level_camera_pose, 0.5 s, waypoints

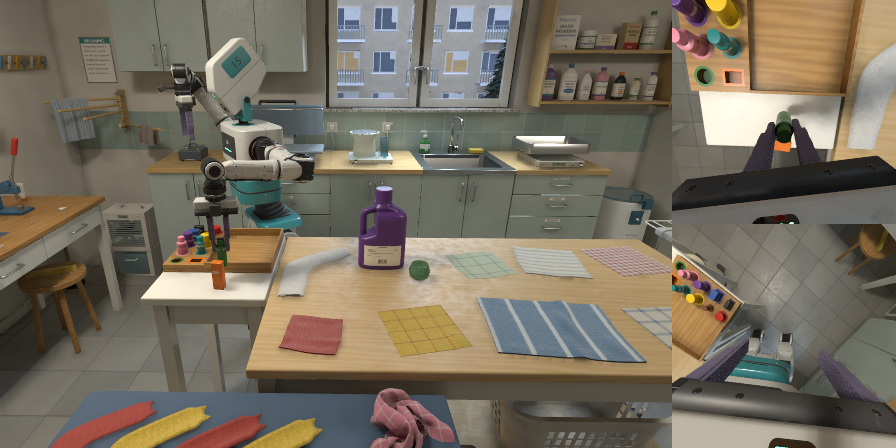R -641 295 1791, 0 100 0, -49 0 87, 128. L -372 558 1203, 0 100 0, 99 0 17, 31. Base. Camera 681, 0 37 93, 100 0 0
R340574698500600500451500587128 L407640551500600500599500517031 B500500500

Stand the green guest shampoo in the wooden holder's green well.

L364638571500600500599500517027
